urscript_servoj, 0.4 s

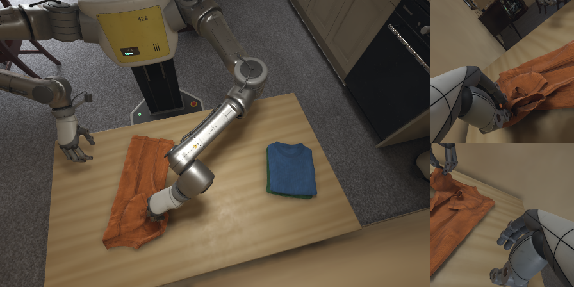R joints 109 80 -113 140 -130 63 -67, 475 -252 113, 7 12 -99, 96 -27 4, 43, tips 14 21 134, 25 81 135, 7 81 135, -11 82 131. L joints 81 35 -75 76 110 -44 -37, 742 -25 86, 9 -13 -99, -13 98 -14, 0, tips 18 -48 131, 25 -62 135, 6 -61 134, -11 -59 132. Torso joints 579. Base. Camera 926 111 871, -44 11 -89, 23 97 0
servoj([1.8950, 1.4033, -1.9782, 2.4432, -2.2704, 1.0946, -1.1679]) # right
rq_move(148) # right
set_thumb([0.014, 0.021, 0.134]) # right
set_index([0.025, 0.081, 0.135]) # right
set_middle([0.007, 0.081, 0.135]) # right
set_ring([-0.011, 0.082, 0.131]) # right
servoj([1.4221, 0.6117, -1.3047, 1.3226, 1.9146, -0.7761, -0.6439]) # left
rq_move(255) # left
set_thumb([0.018, -0.048, 0.131]) # left
set_index([0.025, -0.062, 0.135]) # left
set_middle([0.006, -0.061, 0.134]) # left
set_ring([-0.011, -0.059, 0.132]) # left
set_torso([0.579])
set_base([0.000, 0.000, 0.0000])

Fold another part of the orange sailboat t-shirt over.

set_thumb([0.014, 0.022, 0.134]) # right
set_index([0.025, 0.080, 0.135]) # right
set_middle([0.007, 0.080, 0.135]) # right
set_ring([-0.011, 0.081, 0.131]) # right
servoj([1.4215, 0.5271, -1.1934, 1.1914, 1.9798, -0.8762, -0.8341]) # left
set_thumb([0.018, -0.059, 0.127]) # left
set_index([0.023, -0.053, 0.132]) # left
set_middle([0.006, -0.058, 0.133]) # left
set_ring([-0.011, -0.058, 0.132]) # left
set_base([0.000, 0.000, -0.0001])
